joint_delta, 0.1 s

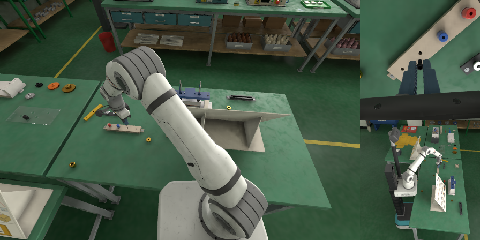R joints -44 51 86 0 44 90, 507 425 72, 0 0 -100, 73 69 0, 9. Torso joints 591. Base. Head -2 53. Camera -3 148 764, 60 -2 -80, -4 -100 0

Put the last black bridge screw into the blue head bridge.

R518479509500513338491 B500500500 E501500
